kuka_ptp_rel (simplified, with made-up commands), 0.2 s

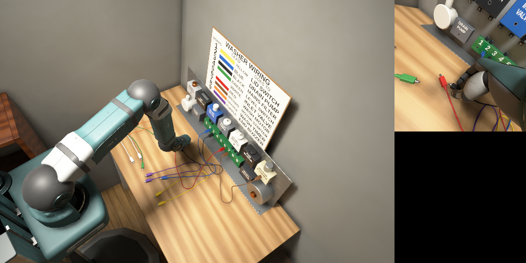R joints -9 73 98 -29 16, 596 111 18, 1 17 -99, 100 -6 0, 9, tips 15 31 124, 16 65 125, 7 44 74. Torso joints 860. Base. Camera 110 -425 1134, 44 40 -80, 73 -68 7

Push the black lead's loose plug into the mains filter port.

GRIP(3.2)
SET_thumb({thumb_x 0.1, thumb_y 2.7, thumb_z 0.0})
SET_index({index_x 0.1, index_y -3.7, index_z 0.1})
